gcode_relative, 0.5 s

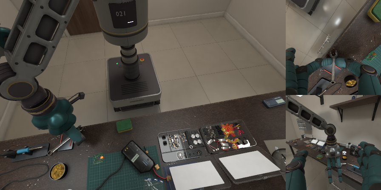R 564 -441 292, 83 55 -7, 55 -84 -3, 202, tips 0 -119 232, 37 116 235, 0 116 235, -37 116 235. L 745 -319 19, 7 -1 -100, 80 60 5, 7, tips 0 20 208, 37 -150 218, 0 -15 210, -37 -150 217. Camera 983 -31 620, -53 8 -84, 18 98 -3

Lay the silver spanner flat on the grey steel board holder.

T2 G91 G1 X-0.2 Y-0.5 Z-2.5 A0.0 B0.0 C0.0 S0.0
